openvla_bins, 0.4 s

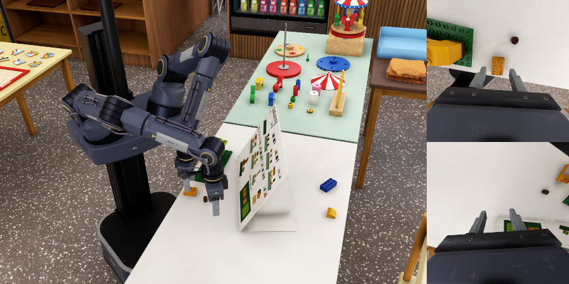R 4 208 1399, 4 81 58, -17 -57 81, 52. L -90 155 1620, 5 81 58, -23 58 -78, 52. Base. Camera 1118, -5 -81 -58

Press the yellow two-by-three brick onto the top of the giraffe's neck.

128 128 128 128 128 128 120 128 149 144 128 127 127 52 128 128 128
